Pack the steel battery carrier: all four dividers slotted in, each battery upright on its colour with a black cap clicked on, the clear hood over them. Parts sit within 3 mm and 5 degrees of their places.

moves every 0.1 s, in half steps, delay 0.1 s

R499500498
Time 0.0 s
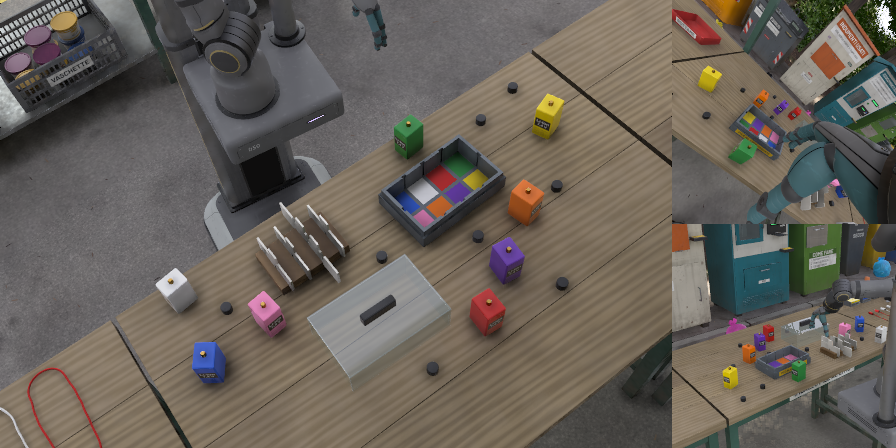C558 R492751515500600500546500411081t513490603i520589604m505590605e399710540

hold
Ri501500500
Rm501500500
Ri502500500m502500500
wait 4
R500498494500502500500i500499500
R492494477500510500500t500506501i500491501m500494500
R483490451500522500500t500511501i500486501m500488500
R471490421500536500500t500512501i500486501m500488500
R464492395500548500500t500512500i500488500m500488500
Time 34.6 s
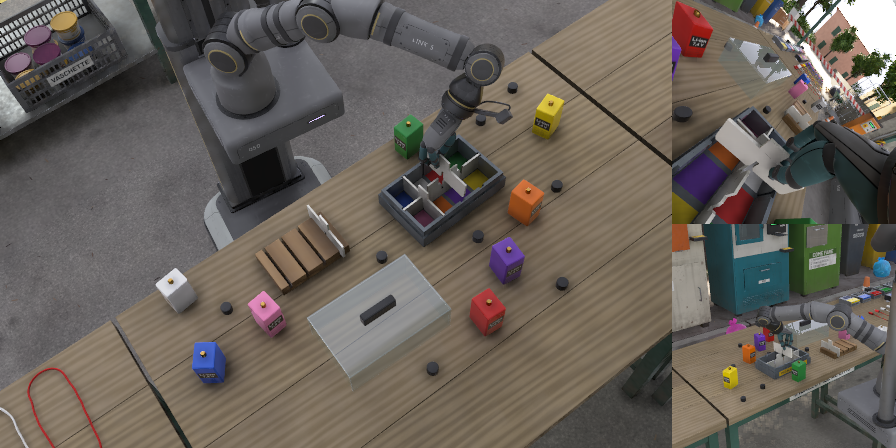C558 R521793465495600502418497442000t513532605i521544606m506545605e472739513

R501520496
R501516496496500499500
R498514499492500493500
R495512503490500491500e486474506
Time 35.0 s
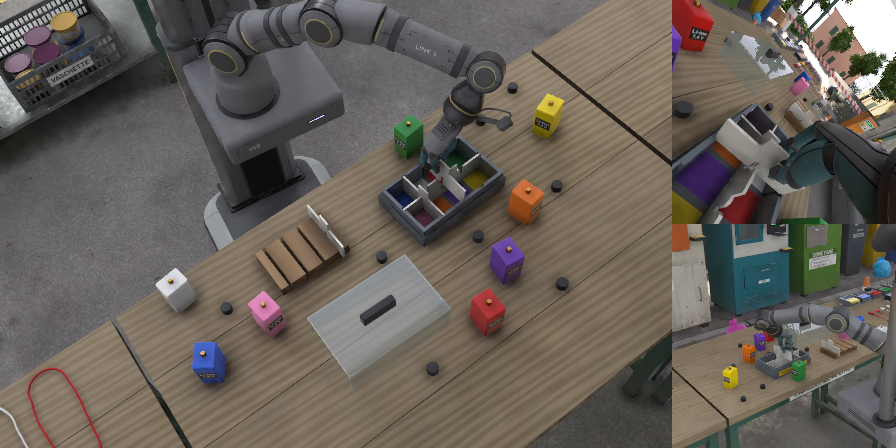C558 R522797465494600502418496444000t512532605i521544606m506545605e473741513

hold
hold
hold
R499512498502500499500
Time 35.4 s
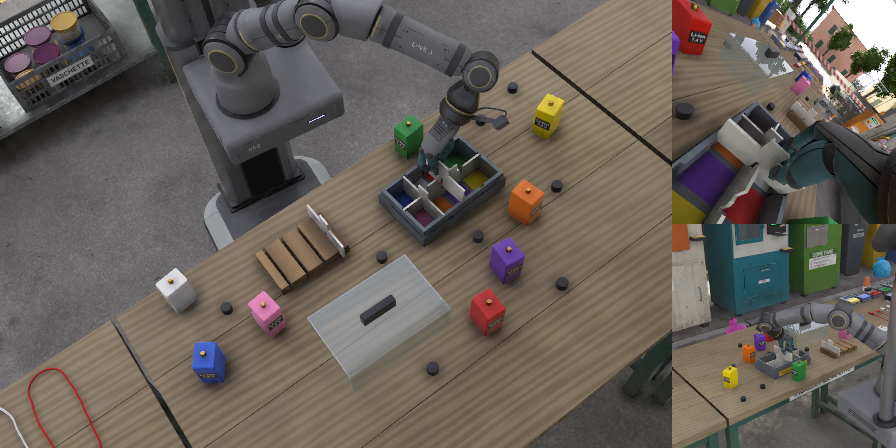C558 R521798465498600497417497444000t512532605i521543606m506545605e472737514

R497526497505500497500
R497536497t503510497m499496499
R497536497
R499532498
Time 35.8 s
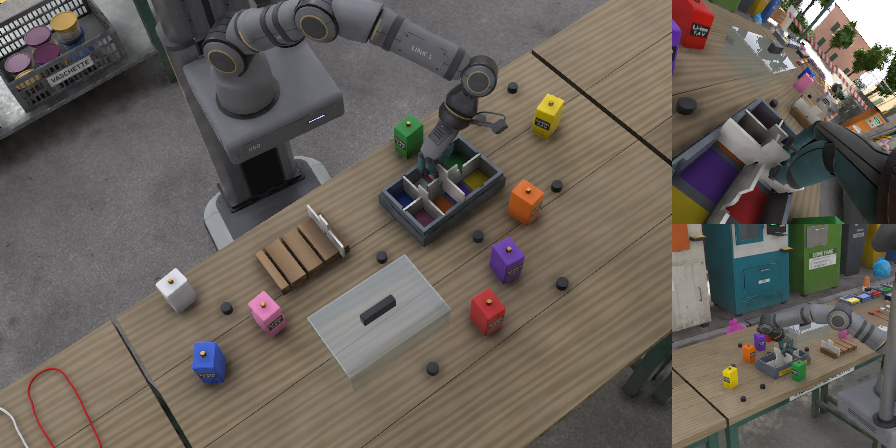C558 R521801465499600499417498444000t512532605i521543606m506545605e472738513

R498524499
R498514499
hold
hold
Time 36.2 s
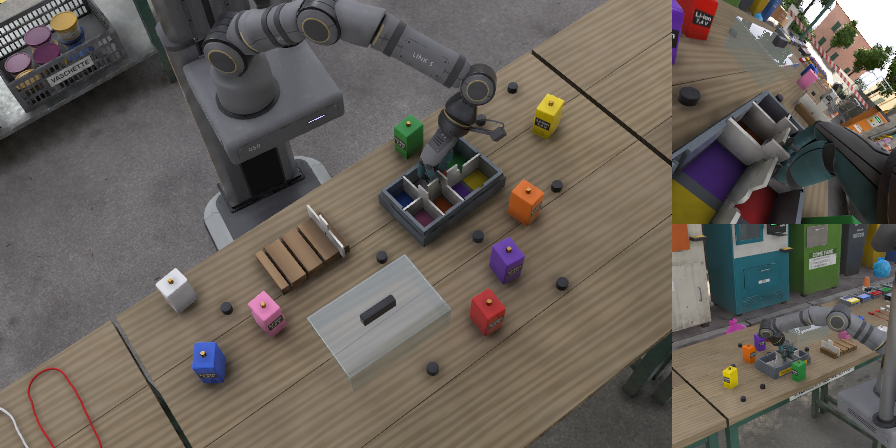C558 R521807465499600499417499444000t513532605i521544606m505545606e472739513

R499500498
hold
Rt501508497i498496498m500497498
Rt500503499i499499499m500499499
Rt500499500i500501500m500501500
Ri501501500m500501500
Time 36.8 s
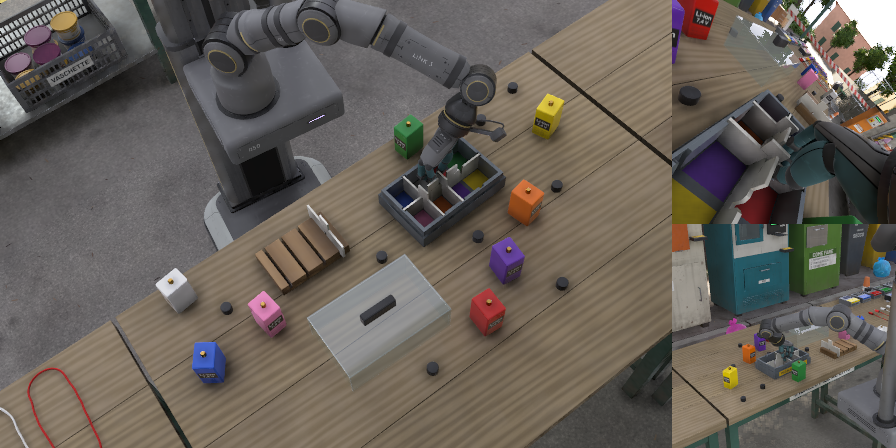C558 R521807465499600499417499444000t512531605i520544606m505545606e472739513

Rt501498500i500502500m500502500
Rt501498500i500503500m500503500
Rt501495500i500507500m500506500
Rt500493500i500510500m500509500
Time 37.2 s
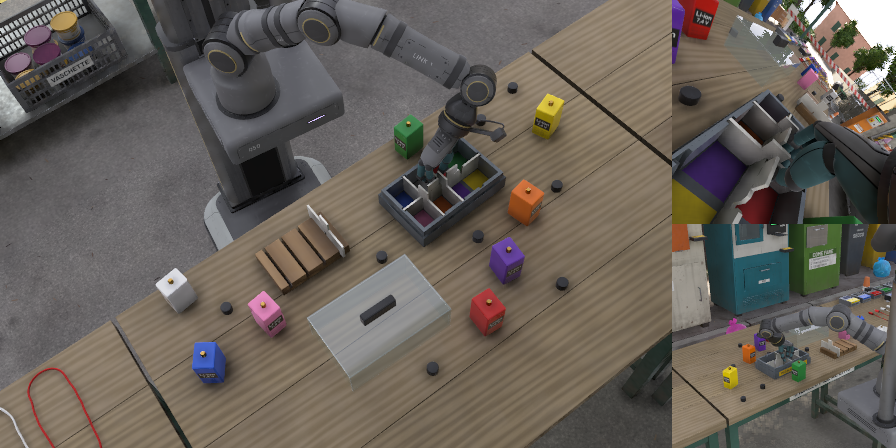C558 R521807465499600499417499444006t513529605i520547606m505548606e473739513

Rt500495500i500508500
Rm500504500
Ri500501500
hold
R498494499
R498474499
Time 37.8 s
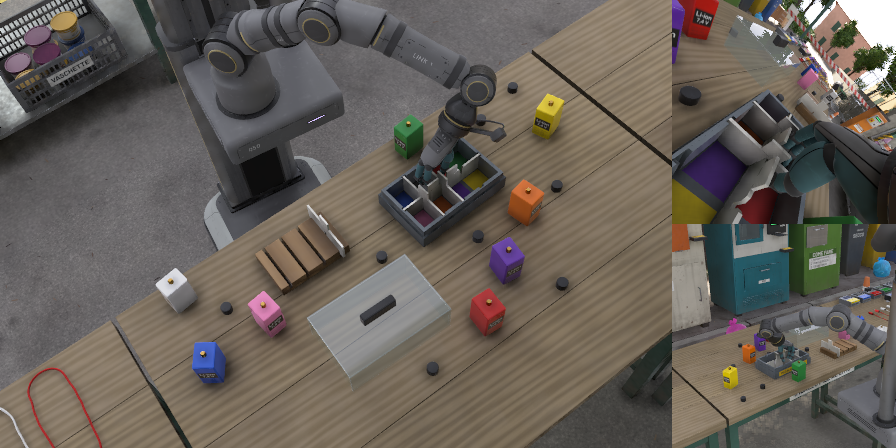C558 R521807465499600499417499444020t513523605i520555606m505556606e473739513

R498446499
R498414499
R497394497
R488382492
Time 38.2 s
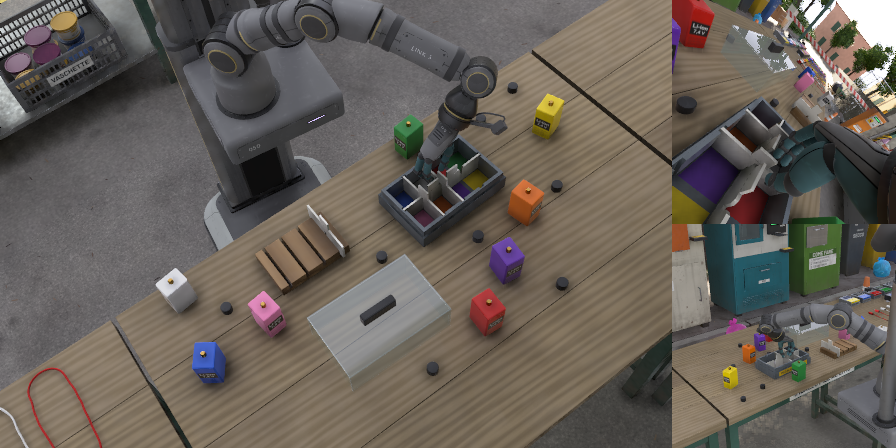C558 R521800465499600499417499444020t513523605i520555606m505556606e471737514

R474386484
R439412465
R410444446
R385476430
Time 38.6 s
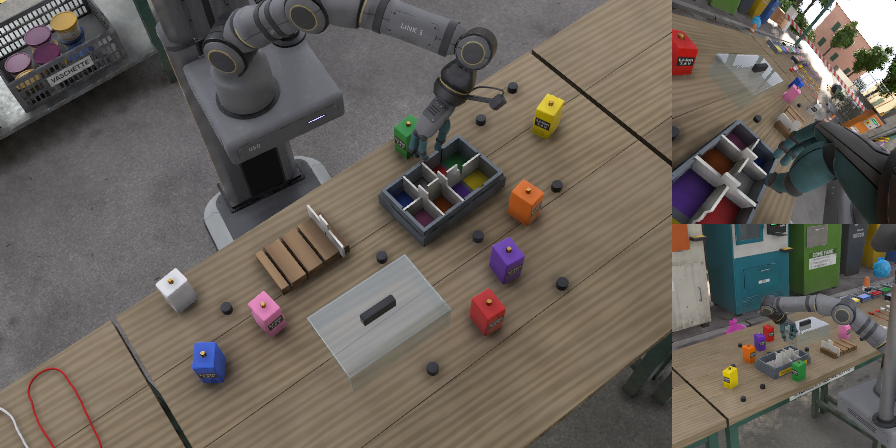C558 R517780463499600499417499444020t513523605i520555606m505556606e467731514

R378490426501498498500
R376498427
R376500427
R377500428
